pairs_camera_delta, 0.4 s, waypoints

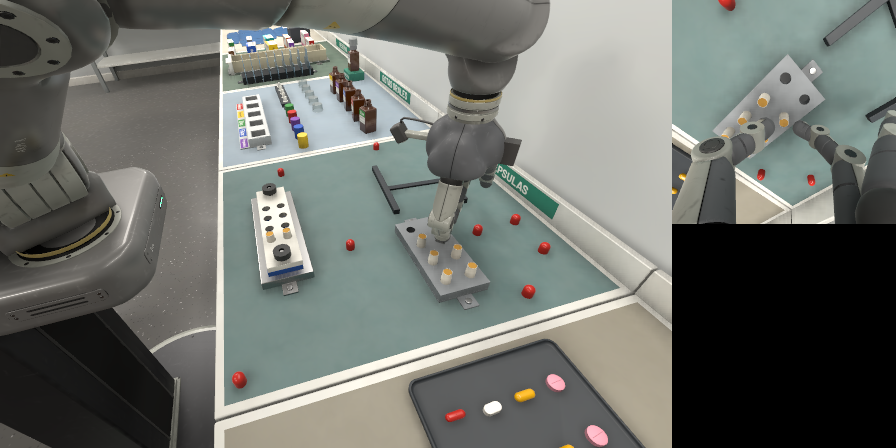R 179 -4 524, 6 76 65, 51 -58 63, 22, tips 0 -24 176, 30 122 159, 0 22 178, -30 124 157. Base. Camera 407, -6 -76 -65

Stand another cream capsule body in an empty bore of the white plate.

position x=+1 y=+8 z=+8 rotation rx=+0.0 ry=+0.3 rz=-0.4 grip=-1 thumb thumb_x=+0 thumb_y=+0 thumb_z=+0 index index_x=+0 index_y=+3 index_z=-2 middle middle_x=+0 middle_y=+0 middle_z=+0 ring ring_x=+0 ring_y=+1 ring_z=-1 | base forward=+0 left=+0 turn_left=+0.0
